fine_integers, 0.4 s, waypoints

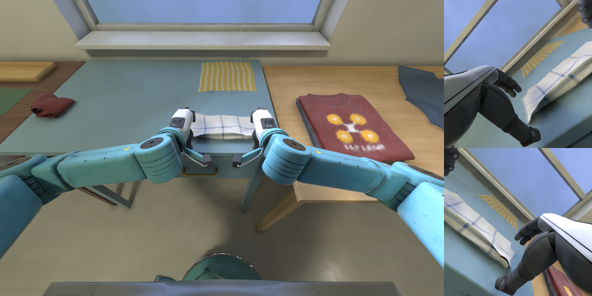R 538 -104 837, 46 -1 -89, 89 -1 46, 76, tips 15 -8 121, 21 83 125, 4 83 125. L 539 99 837, 46 0 -89, -89 1 -46, 76, tips 15 7 122, 21 -83 126, 4 -83 126. Base. Head 0 54. Camera 205 0 1208, 58 0 -81, 0 -100 0
53774,-10402,83656,19665,19389,4759,7622,1524,-799,12135,2082,8312,12549,387,8335,12542,53939,9872,83706,-19480,19625,-4765,7557,1519,721,12167,2115,-8326,12554,365,-8345,12562,0,0,0,-7,9488

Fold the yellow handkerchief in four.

64075,-10395,88841,21819,21652,1003,5866,1471,1070,12407,2150,8400,12516,373,8375,12502,64268,9685,88821,-21700,21803,-1040,5915,1521,-1023,12463,2116,-8325,12557,366,-8363,12566,21,6,0,15,9478
